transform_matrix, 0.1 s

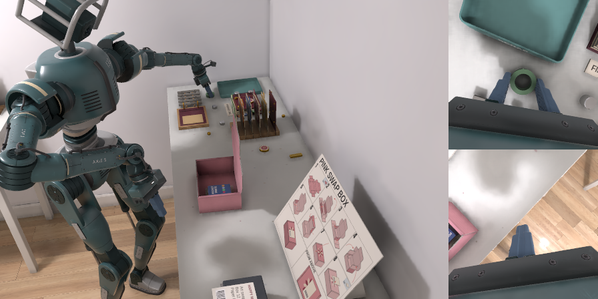R 446 -213 161, 35 -1 -94, -3 -100 -1, 0. L 99 804 19, 24 21 -95, 67 -75 0, 45. Base. Camera 1059 -984 1027, -37 74 -56, 91 41 -6
right matrix: 0.936 -0.031 0.351 0.446 -0.031 -1.000 -0.006 -0.213 0.351 -0.006 -0.937 0.161; gripper: 0.000
left matrix: 0.707 0.667 0.237 0.099 0.634 -0.745 0.206 0.804 0.314 0.004 -0.949 0.019; gripper: 0.045
base: 0.000 0.000 0.000

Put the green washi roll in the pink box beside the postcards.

right matrix: 0.936 -0.030 0.351 0.446 -0.030 -1.000 -0.006 -0.213 0.351 -0.005 -0.937 0.161
left matrix: 0.709 0.664 0.237 0.099 0.632 -0.747 0.206 0.804 0.314 0.004 -0.949 0.020; gripper: 0.040
